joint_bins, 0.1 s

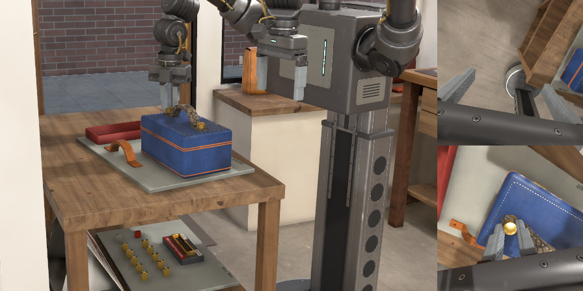R joints 126 17 -126 110 -56 24 -39, 495 -156 151, 0 0 -100, -62 79 0, 21. L joints 143 32 -131 100 -75 41 148, 505 311 291, 0 0 -100, 0 -100 0, 110. Torso joints 706. Base. Camera 1416 1322 586, -57 -77 -30, -81 59 2

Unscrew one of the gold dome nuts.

130 127 125 128 131 128 86 28 128 128 128 128 128 128 128 255 128 128 128 128
